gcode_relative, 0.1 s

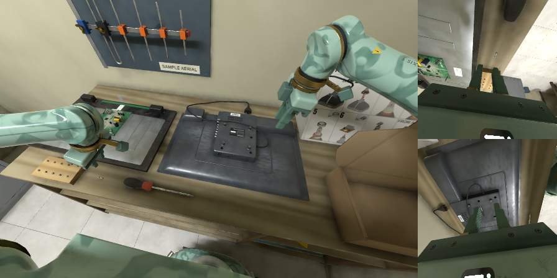R 543 -132 929, 0 10 -99, -100 0 0, 30. L 353 420 825, 1 39 -92, -100 3 0, 22. Base. Head 11 53. Camera 184 15 1261, 59 12 -80, 20 -98 0

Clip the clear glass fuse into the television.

T2 G91 G1 X-7.5 Y2.3 Z-7.5
